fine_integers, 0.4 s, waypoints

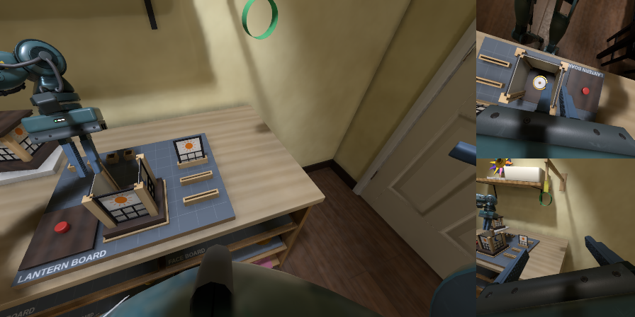R 278 -347 346, 87 49 -7, 48 -81 33, 110. L 409 282 186, -44 -14 -89, -31 95 0, 16. Base. Camera 111 -8 477, 72 -7 -69, -10 -100 0
27821,-34710,34622,-20214,-9033,-20572,11000,40867,28211,18586,4138,-26379,963,1599,0,0,0

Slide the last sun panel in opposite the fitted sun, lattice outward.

27847,-34712,34608,-20217,-9029,-20568,11000,44100,25147,20468,7869,-25536,1694,1599,-26,16,2
